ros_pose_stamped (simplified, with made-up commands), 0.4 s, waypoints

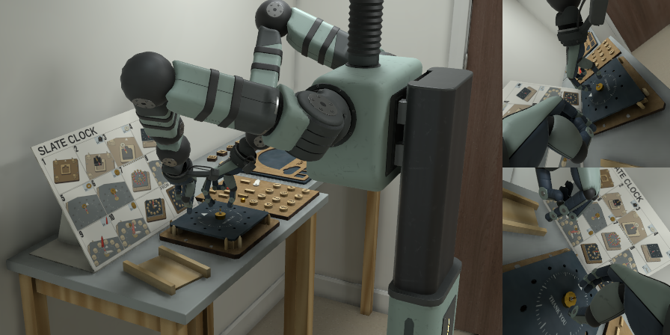R 405 -25 79, 0 -1 -100, 98 21 0, 32, tips 12 17 104, 20 61 105, 5 62 105, -8 34 55. L 407 111 110, 1 0 -100, -42 91 0, 0, tips 18 -37 67, 14 -41 105, 5 -36 62, -8 -34 55. Base. Camera -424 1337 741, 45 -83 -34, -88 -48 0
right_pose: {position: {x: 0.4049, y: -0.0252, z: 0.0787}, orientation: {x: 0.630, y: 0.777, z: -0.004, w: 0.002}}
right_gripper: {position: 0.0320}
right_thumb: {thumb_x: 0.0121, thumb_y: 0.0170, thumb_z: 0.1045}
right_index: {index_x: 0.0201, index_y: 0.0614, index_z: 0.1053}
right_middle: {middle_x: 0.0055, middle_y: 0.0618, middle_z: 0.1048}
right_ring: {ring_x: -0.0082, ring_y: 0.0341, ring_z: 0.0551}
left_pose: {position: {x: 0.4066, y: 0.1111, z: 0.1098}, orientation: {x: -0.216, y: 0.976, z: -0.001, w: 0.004}}
left_gripper: {position: 0.0000}
left_thumb: {thumb_x: 0.0180, thumb_y: -0.0374, thumb_z: 0.0674}
left_index: {index_x: 0.0145, index_y: -0.0405, index_z: 0.1046}
left_middle: {middle_x: 0.0047, middle_y: -0.0362, middle_z: 0.0625}
left_ring: {ring_x: -0.0081, ring_y: -0.0339, ring_z: 0.0552}
base: {forward: 0.0000, left: 0.0000, turn_left: 0.000}

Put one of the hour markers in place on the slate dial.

right_pose: {position: {x: 0.4005, y: -0.0481, z: 0.0891}, orientation: {x: 0.630, y: 0.777, z: -0.004, w: 0.002}}
right_gripper: {position: 0.0276}
right_thumb: {thumb_x: 0.0122, thumb_y: 0.0183, thumb_z: 0.1045}
right_index: {index_x: 0.0201, index_y: 0.0613, index_z: 0.1053}
right_middle: {middle_x: 0.0055, middle_y: 0.0608, middle_z: 0.1048}
right_ring: {ring_x: -0.0082, ring_y: 0.0340, ring_z: 0.0552}
left_pose: {position: {x: 0.4067, y: 0.1102, z: 0.1105}, orientation: {x: -0.217, y: 0.976, z: 0.000, w: 0.004}}
left_thumb: {thumb_x: 0.0180, thumb_y: -0.0373, thumb_z: 0.0673}
left_index: {index_x: 0.0144, index_y: -0.0404, index_z: 0.1053}
left_middle: {middle_x: 0.0047, middle_y: -0.0362, middle_z: 0.0624}
left_ring: {ring_x: -0.0082, ring_y: -0.0335, ring_z: 0.0556}
base: {forward: -0.0001, left: 0.0001, turn_left: 0.000}
